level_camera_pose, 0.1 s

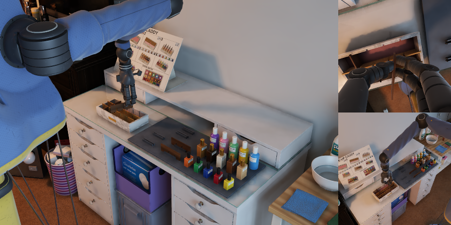R -218 1019 1812, 1 100 -6, 45 -6 -89, 0, tips 0 -11 176, 15 9 177, -15 9 178. Base. Camera 1136, -1 51 86, 100 1 0
R446755703501600494545494411000t500500500i500500500m500500500 B500500500

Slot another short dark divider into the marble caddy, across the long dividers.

R441755712502600495559495419000t500522488i500484492m500482492
